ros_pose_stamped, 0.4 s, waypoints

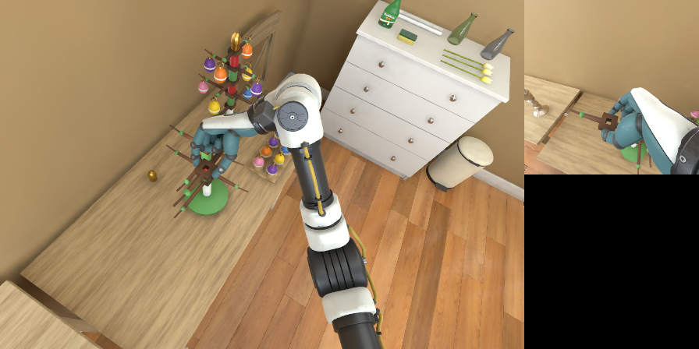R 516 -483 432, 0 55 -83, 100 -1 0, 17, tips 15 24 124, 15 68 125, 7 45 63, -10 42 56, -22 41 51. Base. Camera 341 -237 904, 13 -52 -84, -86 -48 16
pose: {position: {x: 0.5164, y: -0.4833, z: 0.4316}, orientation: {x: -0.680, y: -0.675, z: -0.203, w: 0.204}}
gripper: {position: 0.0174}
thumb: {thumb_x: 0.0150, thumb_y: 0.0241, thumb_z: 0.1244}
index: {index_x: 0.0150, index_y: 0.0680, index_z: 0.1253}
middle: {middle_x: 0.0069, middle_y: 0.0450, middle_z: 0.0627}
ring: {ring_x: -0.0103, ring_y: 0.0420, ring_z: 0.0563}
little: {little_x: -0.0218, little_y: 0.0415, little_z: 0.0513}
base: {forward: 0.0000, left: 0.0000, turn_left: 0.000}

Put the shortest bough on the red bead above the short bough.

pose: {position: {x: 0.5148, y: -0.4845, z: 0.4312}, orientation: {x: -0.680, y: -0.675, z: -0.203, w: 0.203}}
gripper: {position: 0.0024}
thumb: {thumb_x: 0.0161, thumb_y: 0.0359, thumb_z: 0.1213}
index: {index_x: 0.0162, index_y: 0.0563, index_z: 0.1225}
ring: {ring_x: -0.0101, ring_y: 0.0419, ring_z: 0.0563}
little: {little_x: -0.0212, little_y: 0.0410, little_z: 0.0516}
base: {forward: 0.0359, left: -0.0553, turn_left: -0.001}
